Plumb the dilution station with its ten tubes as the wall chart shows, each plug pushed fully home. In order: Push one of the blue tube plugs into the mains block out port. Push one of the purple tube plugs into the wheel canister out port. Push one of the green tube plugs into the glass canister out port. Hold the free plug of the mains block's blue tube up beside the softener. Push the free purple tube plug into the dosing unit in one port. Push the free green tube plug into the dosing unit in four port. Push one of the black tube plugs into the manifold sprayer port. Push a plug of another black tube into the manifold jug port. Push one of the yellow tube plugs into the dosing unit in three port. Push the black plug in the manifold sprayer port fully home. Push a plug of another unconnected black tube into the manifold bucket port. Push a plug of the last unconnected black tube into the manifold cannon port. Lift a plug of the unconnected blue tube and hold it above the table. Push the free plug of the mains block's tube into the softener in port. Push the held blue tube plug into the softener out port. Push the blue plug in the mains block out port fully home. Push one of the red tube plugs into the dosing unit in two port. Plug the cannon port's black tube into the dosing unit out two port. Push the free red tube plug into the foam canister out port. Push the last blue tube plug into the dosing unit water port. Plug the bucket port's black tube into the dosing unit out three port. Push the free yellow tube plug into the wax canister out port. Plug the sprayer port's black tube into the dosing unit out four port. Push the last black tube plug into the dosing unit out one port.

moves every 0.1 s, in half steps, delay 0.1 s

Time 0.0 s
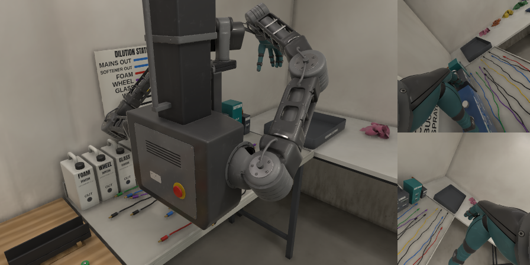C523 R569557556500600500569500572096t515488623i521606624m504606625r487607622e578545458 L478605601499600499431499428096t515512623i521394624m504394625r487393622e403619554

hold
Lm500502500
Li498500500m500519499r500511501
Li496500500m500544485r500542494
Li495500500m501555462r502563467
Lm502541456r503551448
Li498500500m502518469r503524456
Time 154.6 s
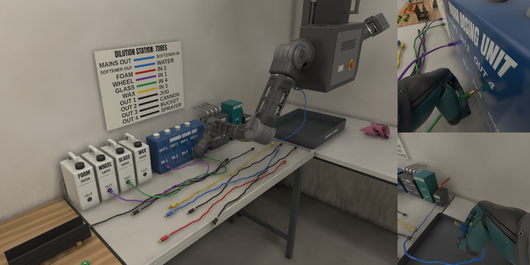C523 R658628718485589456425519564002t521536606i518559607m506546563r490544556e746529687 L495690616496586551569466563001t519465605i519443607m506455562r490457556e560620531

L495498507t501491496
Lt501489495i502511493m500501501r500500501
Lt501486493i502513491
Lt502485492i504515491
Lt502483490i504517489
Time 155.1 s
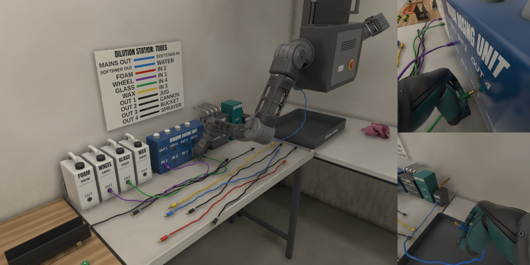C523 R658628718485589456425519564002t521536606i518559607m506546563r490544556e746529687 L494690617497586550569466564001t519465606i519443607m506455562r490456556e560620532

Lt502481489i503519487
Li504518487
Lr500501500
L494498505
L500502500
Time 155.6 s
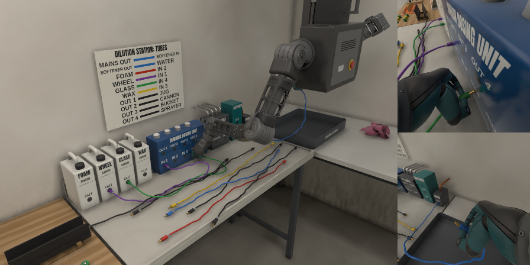C523 R658628718485589456425519564002t521536606i518559607m506546563r490544556e746529687 L494690617497586550569466564001t519465605i519443607m506455563r490456556e560620532

L503506494
L503514492t502485492i503516490
L499520494t501489495i502512493m500499499r500499499
L496514500t501493497i502509495
L494502505
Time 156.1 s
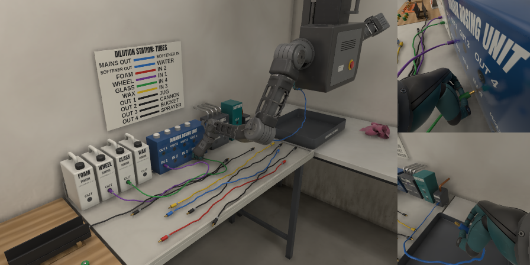C523 R658628718485589456425519564002t521536606i518559607m506546563r490544556e746529687 L495693616497586551569466563001t519465606i520443608m506455562r490457556e560620532

L496494504
L496492504
L498490504t501490495i500511493m500501501r500501501
L498488504t502487494i501513492
Rt499509496i502491495 L498488504t502485492i502514490
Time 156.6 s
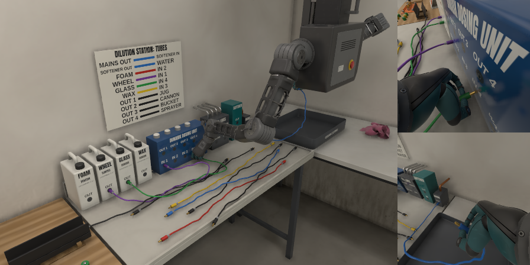C523 R658628718485589456425519564002t521536606i518559607m506546563r490544556e746529687 L494692616497586550569466563002t519466606i520443608m506455562r490456555e560620533

L498490502t502483491i503516490
L498490502t502482489i504517488
L498490504t502481489i504518487
L500490502t502483491i503517489
L500490504t502482489i504518487
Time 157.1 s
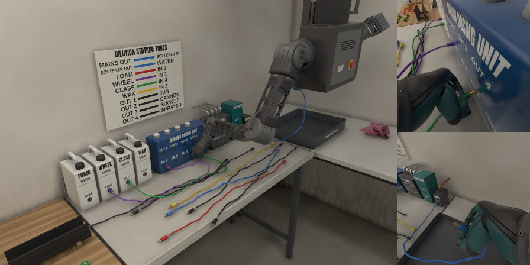C523 R658628718485589456425519564002t520536606i519559607m506546563r490544556e746529687 L494690617496586550569466564001t519465606i519443607m506455563r490457556e560620532

L496496504
L494502505i504519486
L492504505
L492506505
L494504503
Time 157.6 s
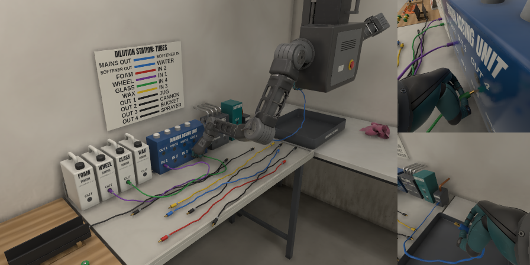C523 R658628718485589456425519564002t520536606i519559607m506546563r490544556e746529687 L494690617497586550569466564001t520465606i519443608m506455563r490457556e560620533

hold
hold
hold
hold
L492492503
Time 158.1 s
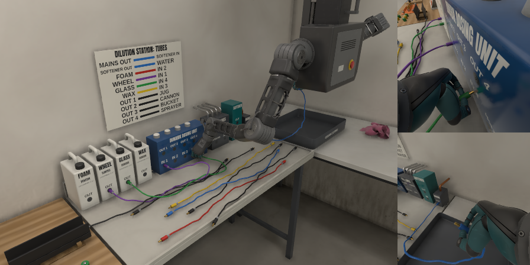C523 R658628718485589456425519564002t520536606i519559607m506546563r490544556e746529687 L494690617496586551569466563001t519465605i519443608m506455563r490457556e560620533

L488486503
L483484508
L479486514e483496512
L480490518
L480488518
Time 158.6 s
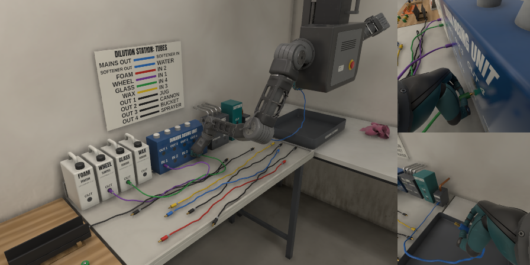C523 R658628718485589456425519564002t520536606i519559607m506546563r490544556e746529687 L493689618497586550569466564001t519465606i519443608m506455563r490457556e558620534

L480488520
L478488523
L482488520
L481486524t502482488
hold
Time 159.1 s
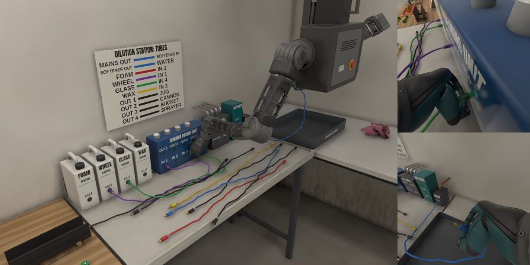C523 R658629718485589456425519564002t520536606i519559607m506546563r490544556e746529687 L491689619497587549569466564001t517465605i518442608m506455563r490457556e557620536

L480486522
hold
hold
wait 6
L491492511t503490495i503512493
L496496500t500499500i500502500
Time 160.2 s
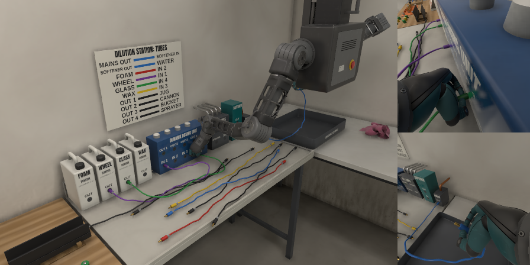C523 R658629718485589456425519564002t520536606i519559607m506546563r490544556e746529687 L491689619497587549568466564000t515464605i518442608m506455563r490457556e557620537

L499490494t499502500i498499500
L501482488t499501500i496500499
L509472477498504500500t500503500i499499499
L517462470498508502500t500505501i499494499m500501503r500501502
L521460473500518504500t501505501m500501506r500501505e498476442
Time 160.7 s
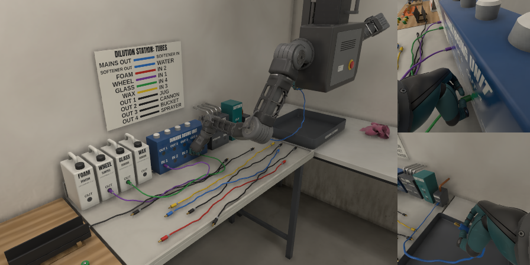C523 R658628718485589456425519564002t520536606i519559607m506546563r490544556e746529687 L492685617497586550570466563003t515466605i518441609m506455563r490457556e558619532

L526466481501528508500t502503501r500501505e493468438
L529476489499536510500m500500506r500501506
L531486492499538510500m500500506r500501505
L529494493501540508500r500501504
L527496493501540508500
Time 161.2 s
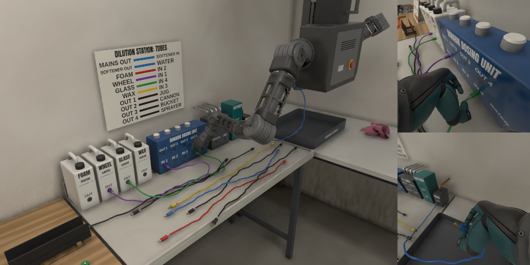C523 R658628718485589456425519564002t520536606i519559607m506546563r490544556e746529687 L499678612503587550586472543010t517471606i517435608m506457571r490459563e557612517

L527498493501538510500
L529500493501538510500m500500501r500500501
L529500493501538510500e482462468
L527500493499538510500
L528498495499540510500
